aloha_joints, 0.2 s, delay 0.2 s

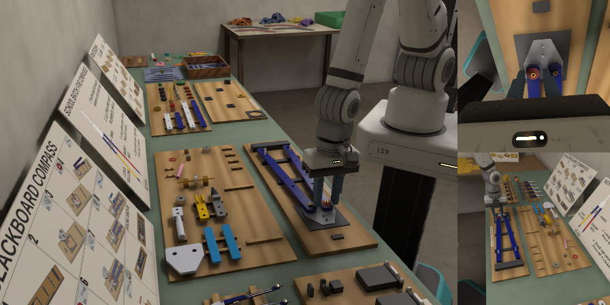R joints 15 29 133 0 18 119, 425 -97 35, 0 0 -100, 72 -69 0, 30. Torso joints 505. Base. Camera 1147 132 511, -74 -50 -44, -55 83 -1
[0.258, 0.512, 2.322, -0.007, 0.307, 2.080, 0.28, 0.505, 0.000, 0.000, 0.000]

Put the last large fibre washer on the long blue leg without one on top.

[0.258, 0.485, 2.324, -0.006, 0.332, 2.079, 0.33, 0.505, 0.000, 0.000, 0.000]
